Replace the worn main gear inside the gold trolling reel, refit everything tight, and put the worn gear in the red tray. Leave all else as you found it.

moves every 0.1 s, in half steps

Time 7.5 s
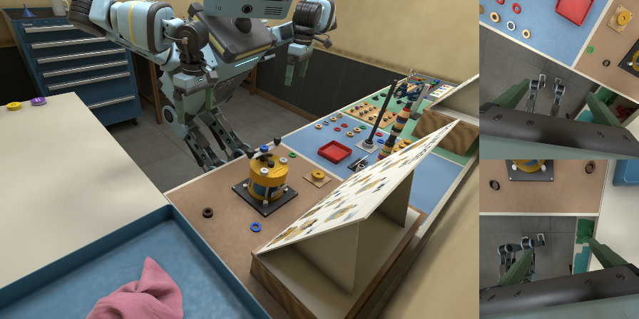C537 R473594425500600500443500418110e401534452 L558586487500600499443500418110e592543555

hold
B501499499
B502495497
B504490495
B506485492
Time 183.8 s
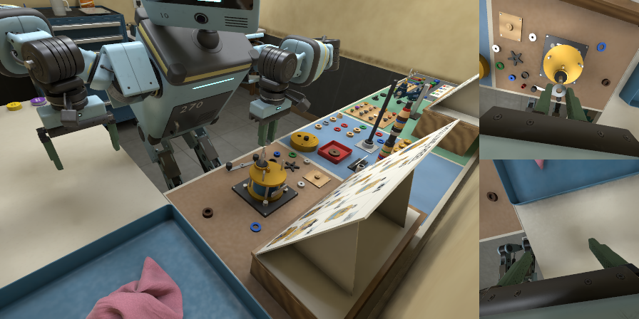C537 R421595367500600500425500434110e356534410 L525602403501600501425501433026e571556465

L496514498
L500506500
hold
hold
hold
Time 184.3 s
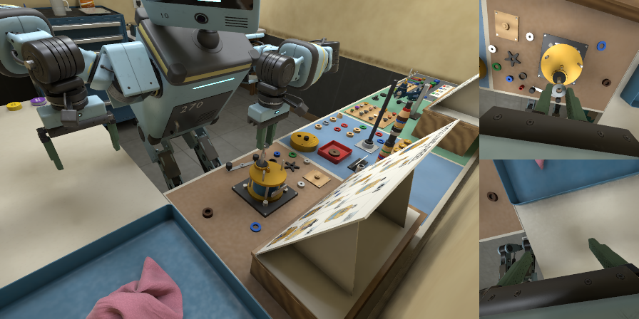C537 R421594367500600500425500434110e356534410 L525604403500600500425500433026e571557464

L500504502
L500508502
L500512500
L500512500
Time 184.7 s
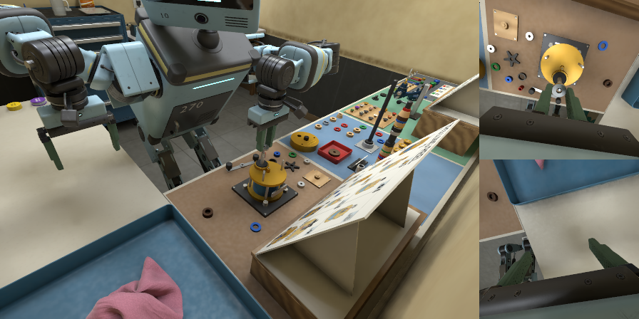C537 R421594367500600500425500434110e356534410 L525606403500600500425501433026e571558464

L500510500
L500510500
L500510500
L500510500
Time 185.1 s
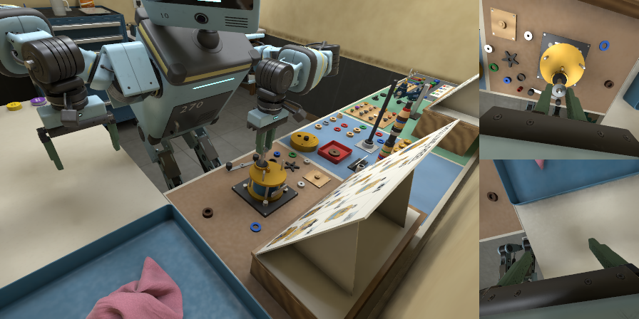C537 R421594367500600500425500434110e356534410 L525608403500600500425500433026e571559464

L500510500
L500512500
L500512500
L500512500
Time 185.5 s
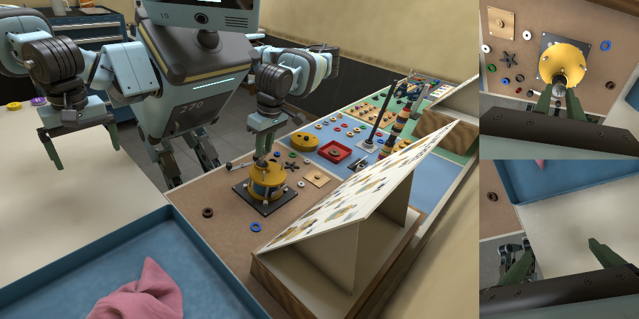C537 R421595367500600500425500434110e356534410 L525611403500600500425501433026e572560464

L500510500
L500510500
L500510500
L500510500
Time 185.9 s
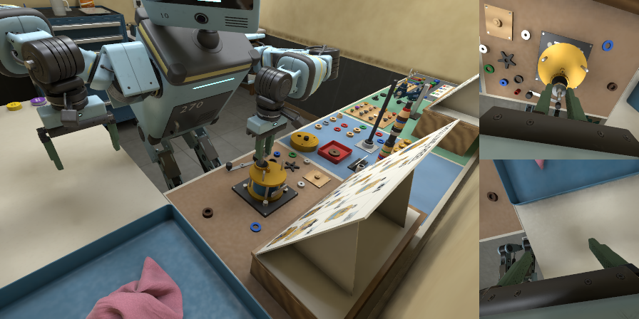C537 R421594367500600500425500434110e356534410 L525613403500600500425501433026e572561464

L500510500
L500510500
L500512500
L500512500
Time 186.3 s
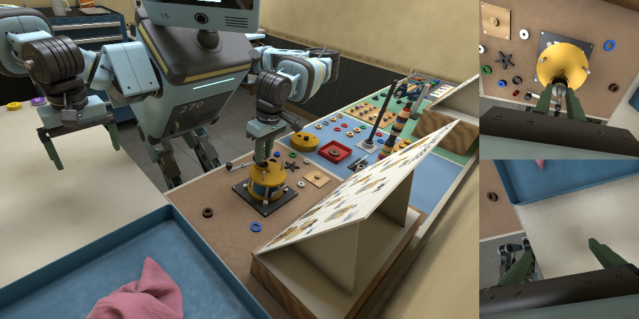C537 R421594367500600500425500434110e356534410 L525615403500600500425500433026e572563464

L500510500
L500510500
L500510500
L500510500
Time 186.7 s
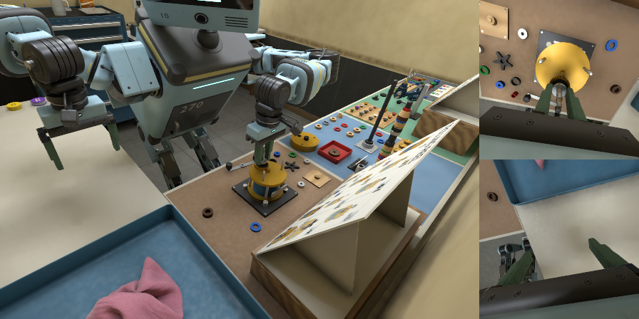C537 R421594367500600500425500434110e356534410 L525618403500600500425501433026e572564463

L500510500
L500510500
L500506500
hold
hold
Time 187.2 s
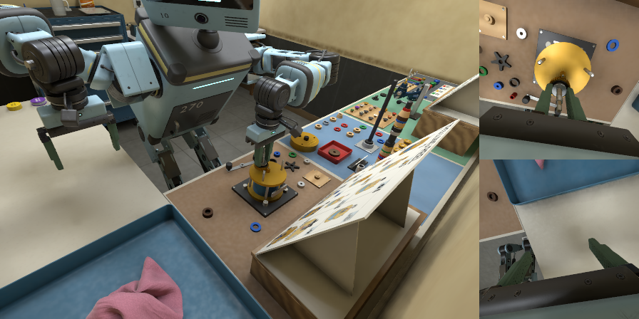C537 R421594367500600500425500434110e356534410 L525619403500600500425500433026e573565463

L500504500500500500510
L500504500500500500508
hold
hold
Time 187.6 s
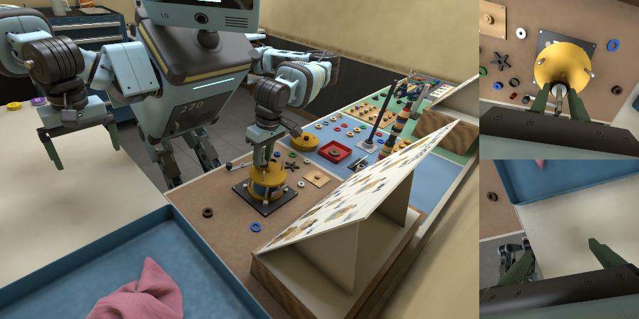C537 R421594367500600500425500434110e356534410 L525620403500600500425500433036e573565463

L500490500
L500472500
L500454500
L500440500e494466504
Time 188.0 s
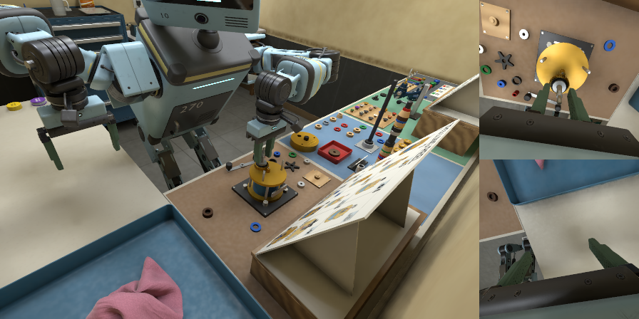C537 R421594367500600500425500434110e356534410 L525614403500600500425500433034e572562464

L500426508500504500500e497456512
L501416518500510500500
L508428540500514500497
L512466571500518500500
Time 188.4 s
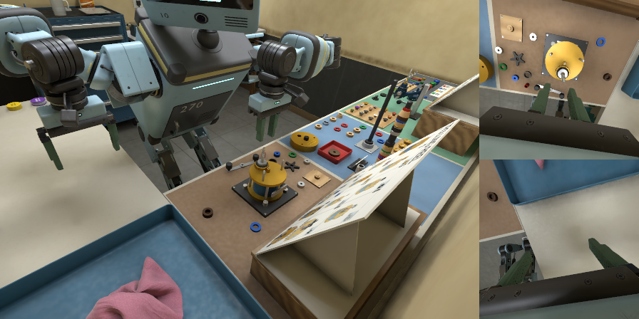C537 R421595367500600500425500434110e356534410 L526598408500600500421500438031e573554468

L515506591500522500500
L515538593502524500500
L514560587502526500497e549532557
L512572579500528500500e541536552
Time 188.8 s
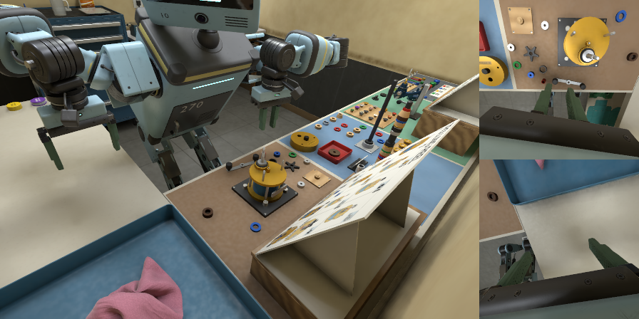C537 R421594367500600500425500434110e356534410 L529604427500600499411500454028e584558480

L512582571502528500500
L511588563502526500500
L507592550500522500500
L506596538500520500500
